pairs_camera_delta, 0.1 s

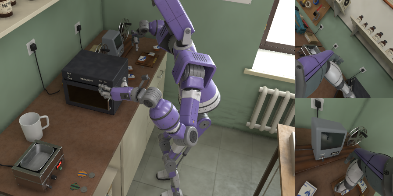R -95 -380 2137, -11 83 54, -36 -54 76, 51, tips 15 1 124, 15 92 125, 6 43 74, -10 40 66. L -159 -68 1311, -41 -45 79, 90 -33 29, 96, tips 15 12 123, 21 -106 124, 4 -106 125, -13 -107 122. Base. Camera 1205, 4 -77 -63

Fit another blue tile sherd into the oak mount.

R: position x=-15 y=-9 z=-16 rotation rx=-0.5 ry=-8.5 rz=-4.3 grip=+1 thumb thumb_x=+0 thumb_y=+0 thumb_z=+0 index index_x=+0 index_y=+0 index_z=+0 middle middle_x=+0 middle_y=+0 middle_z=+0 ring ring_x=+0 ring_y=+0 ring_z=+0 | L: position x=+0 y=+0 z=+0 | base forward=+0 left=+0 turn_left=+0.0
